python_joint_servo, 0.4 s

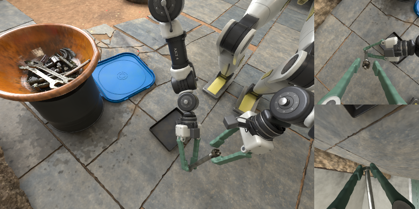R joints 75 11 -112 54 34 -12 38, 575 15 114, 62 57 -54, -78 54 -33, 23. L joints 88 22 -81 101 -61 -56 -97, 534 49 267, 26 -19 -95, -85 -50 -14, 41. Torso joints 21. Camera 792 -37 747, -47 -29 -83, -62 78 8
right.servo_j([1.309, 0.187, -1.962, 0.935, 0.597, -0.205, 0.665])
right.gripper.move(0.023)
left.servo_j([1.540, 0.381, -1.408, 1.767, -1.061, -0.971, -1.693])
left.gripper.move(0.041)
torso.move(0.021)

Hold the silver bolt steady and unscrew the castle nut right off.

right.servo_j([1.310, 0.189, -1.962, 0.939, 0.597, -0.205, 0.666])
right.gripper.move(0.000)
left.gripper.move(0.001)
